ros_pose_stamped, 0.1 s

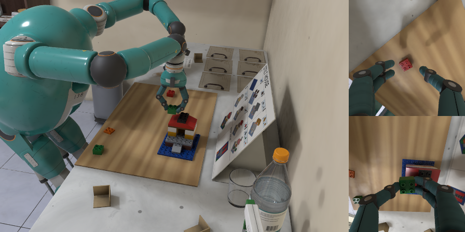R 508 -35 141, 0 0 -100, 99 12 0, 25, tips 0 -21 144, 12 21 146, -12 22 146. L 435 308 85, 0 1 -100, 80 -61 0, 52, tips 0 35 146, 12 -34 147, -12 -34 146. Base. Camera 738 -1040 739, -18 83 -52, 97 24 4
right_pose: {position: {x: 0.5083, y: -0.0348, z: 0.1411}, orientation: {x: 0.661, y: 0.750, z: -0.001, w: 0.000}}
right_gripper: {position: 0.0251}
right_thumb: {thumb_x: 0.0000, thumb_y: -0.0207, thumb_z: 0.1443}
right_index: {index_x: 0.0115, index_y: 0.0215, index_z: 0.1461}
right_middle: {middle_x: -0.0115, middle_y: 0.0215, middle_z: 0.1461}
left_pose: {position: {x: 0.4346, y: 0.3083, z: 0.0851}, orientation: {x: -0.896, y: -0.444, z: -0.003, w: 0.004}}
left_gripper: {position: 0.0518}
left_thumb: {thumb_x: 0.0000, thumb_y: 0.0353, thumb_z: 0.1456}
left_index: {index_x: 0.0115, index_y: -0.0336, index_z: 0.1467}
left_middle: {middle_x: -0.0115, middle_y: -0.0337, middle_z: 0.1465}
base: {forward: 0.0000, left: 0.0000, turn_left: 0.000}

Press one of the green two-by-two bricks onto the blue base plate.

right_pose: {position: {x: 0.5506, y: -0.0810, z: 0.1601}, orientation: {x: 0.687, y: 0.726, z: -0.001, w: 0.000}}
right_gripper: {position: 0.0104}
right_thumb: {thumb_x: 0.0000, thumb_y: 0.0068, thumb_z: 0.1306}
right_index: {index_x: 0.0115, index_y: -0.0023, index_z: 0.1363}
right_middle: {middle_x: -0.0115, middle_y: -0.0022, middle_z: 0.1363}
left_pose: {position: {x: 0.4348, y: 0.3083, z: 0.0857}, orientation: {x: -0.896, y: -0.444, z: -0.003, w: 0.004}}
left_gripper: {position: 0.0509}
left_thumb: {thumb_x: 0.0000, thumb_y: 0.0350, thumb_z: 0.1455}
left_index: {index_x: 0.0115, index_y: -0.0327, index_z: 0.1466}
left_middle: {middle_x: -0.0115, middle_y: -0.0336, middle_z: 0.1464}
base: {forward: 0.0002, left: 0.0000, turn_left: 0.000}
